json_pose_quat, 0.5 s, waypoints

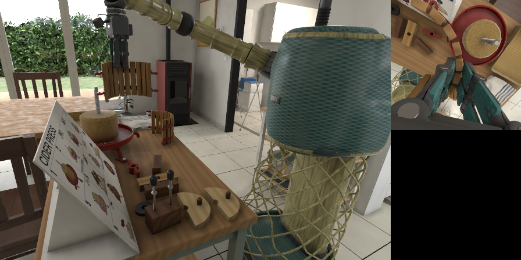R 815 -91 1174, 0 0 -100, 37 -93 0, 15. Camera 784 795 1239, -27 -90 -35, -96 27 4
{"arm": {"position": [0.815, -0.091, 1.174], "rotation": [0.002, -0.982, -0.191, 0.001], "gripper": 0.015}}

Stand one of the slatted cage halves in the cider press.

{"arm": {"position": [0.921, -0.124, 1.216], "rotation": [0.002, -0.863, -0.505, -0.003], "gripper": 0.000}}
